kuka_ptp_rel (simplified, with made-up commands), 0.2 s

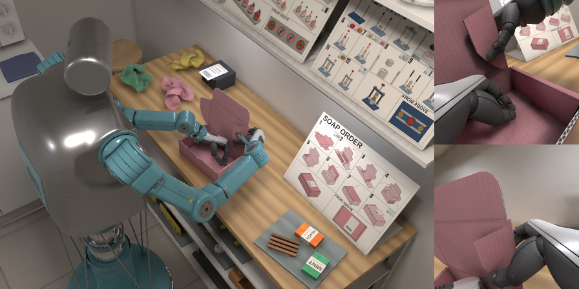R joints 34 13 -18 71 67 -53 11, 581 -74 920, -9 80 -59, 99 11 0, 55, tips 17 10 124, 21 80 125, 4 80 125. L joints 30 4 -44 76 21 -46 40, 497 -62 818, -8 -47 -88, -98 19 -1, 0, tips 16 -42 124, 21 -53 125, 4 -45 121. Torso joints 362. Base. Camera -255 -1020 2170, 42 56 -72, 81 -58 2

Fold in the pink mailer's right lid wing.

R: PTP_REL {A1 -3.01, A2 3.43, A3 1.89, A4 4.22, A5 2.20, A6 -1.78, A7 -0.24}
R: GRIP(51.9)
R: SET_thumb({thumb_x -1.1, thumb_y 1.4, thumb_z 0.0})
L: PTP_REL {A1 0.07, A2 -0.01, A3 0.01, A4 -0.16, A5 0.12, A6 0.07, A7 -0.08}
